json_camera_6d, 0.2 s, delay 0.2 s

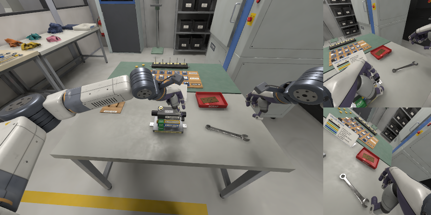R 374 17 508, 0 73 68, 11 -68 73, 32, tips 16 14 108, 16 79 109, 6 44 74, -10 40 66, -21 39 60. L 85 10 506, 46 76 45, -37 63 -68, 17, tips 15 -24 125, 15 -69 126, 6 -44 74, -10 -40 66, -22 -39 59. Base. Head -2 43. Camera 533, 0 -73 -68
{"right": {"position": [0.374, 0.017, 0.508], "rotation": [-0.994, -0.076, 0.080, 0.111, -0.677, 0.728], "gripper": 0.032, "thumb": [0.016, 0.014, 0.108], "index": [0.016, 0.079, 0.109], "middle": [0.006, 0.044, 0.074], "ring": [-0.010, 0.040, 0.066], "little": [-0.021, 0.039, 0.060]}, "left": {"position": [0.085, 0.010, 0.506], "rotation": [0.805, -0.148, -0.574, -0.370, 0.631, -0.681], "gripper": 0.017, "thumb": [0.015, -0.024, 0.125], "index": [0.015, -0.069, 0.126], "middle": [0.006, -0.044, 0.074], "ring": [-0.010, -0.040, 0.066], "little": [-0.022, -0.039, 0.059]}, "base": [0.000, 0.000, 0.000], "head": [-0.043, 0.749]}

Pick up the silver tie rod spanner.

{"right": {"position": [0.417, 0.068, 0.537], "rotation": [-0.994, -0.075, 0.081, 0.111, -0.677, 0.728], "gripper": 0.032, "thumb": [0.015, 0.015, 0.108], "index": [0.015, 0.079, 0.109], "middle": [0.006, 0.044, 0.075], "ring": [-0.010, 0.040, 0.066], "little": [-0.021, 0.039, 0.060]}, "left": {"position": [0.186, -0.001, 0.521], "rotation": [0.805, -0.148, -0.574, -0.368, 0.635, -0.679], "gripper": 0.018, "thumb": [0.015, -0.024, 0.125], "index": [0.015, -0.070, 0.126], "middle": [0.006, -0.044, 0.074], "ring": [-0.010, -0.041, 0.066], "little": [-0.021, -0.039, 0.059]}, "base": [0.000, 0.000, 0.000], "head": [-0.043, 0.749]}
